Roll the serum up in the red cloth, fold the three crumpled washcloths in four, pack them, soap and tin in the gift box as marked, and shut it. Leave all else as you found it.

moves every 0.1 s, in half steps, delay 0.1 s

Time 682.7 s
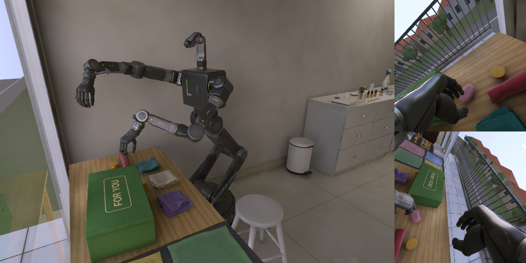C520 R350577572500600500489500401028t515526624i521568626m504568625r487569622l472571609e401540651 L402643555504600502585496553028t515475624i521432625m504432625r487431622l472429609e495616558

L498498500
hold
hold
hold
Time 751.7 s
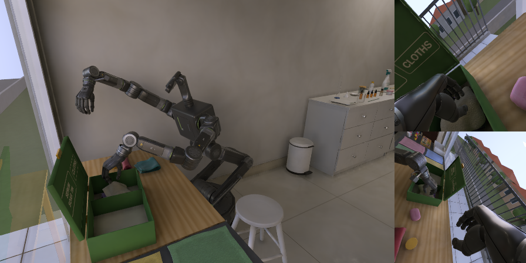C520 R349585571500600500489500401028t515526624i521568626m504568625r487569622l472571609e394571649 L395654503500600500593500537020t515471624i521436625m504436626r487435621l472433609e491632514

L502514506
L504512504
L506512504
L506512504
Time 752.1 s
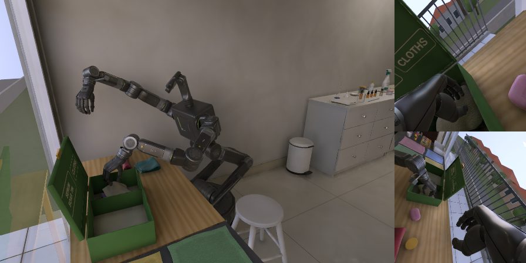C520 R349585571500600500489500401028t515526624i521568626m504568625r487569622l472571609e394571649 L395657504500600500593500537020t515471624i521436625m504436626r487435621l472433609e492634514

L506512504
L506512504
L506510504
L506510502
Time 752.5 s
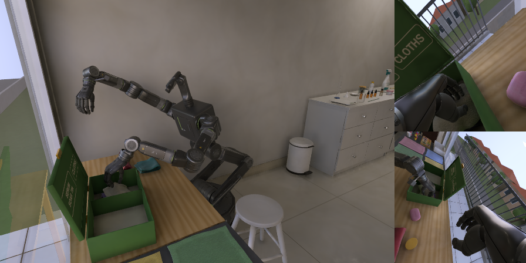C520 R349585571500600500489500401028t515526624i521568626m504568625r487569622l472571609e394571649 L397660504500600500593500537020t515471624i521436625m504436626r487435621l472433609e494636514

L504510502
L504510504
L504508504
L504508502m500499500
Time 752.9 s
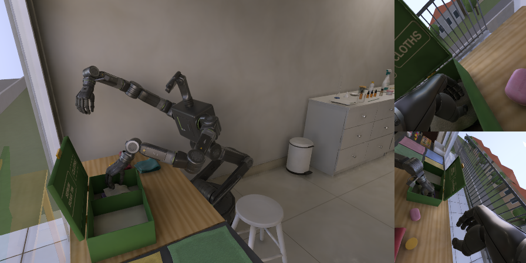C520 R349585571500600500489500401028t515526624i521568626m504568625r487569622l472571609e394571649 L397662505500600500593500537019t515470624i521436625m504436625r487435621l472433609e495637514

hold
L502502502m500499500
Lm500499500
hold
Lt500501500
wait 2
L502486502m500499501
